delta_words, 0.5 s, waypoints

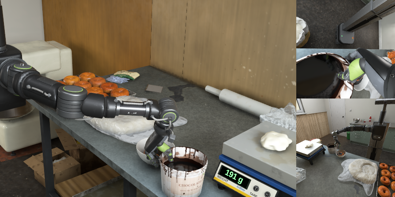R 72 767 1241, 49 86 16, -87 45 21, 38, tips 16 22 113, 25 75 114, 6 76 115, -11 76 111, -28 75 99. Camera 859, 1 39 92, 100 -3 0

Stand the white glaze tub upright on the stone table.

R left 7 up 33 away 3 open 2t500500500i500503500m501502500r500503500l500505499
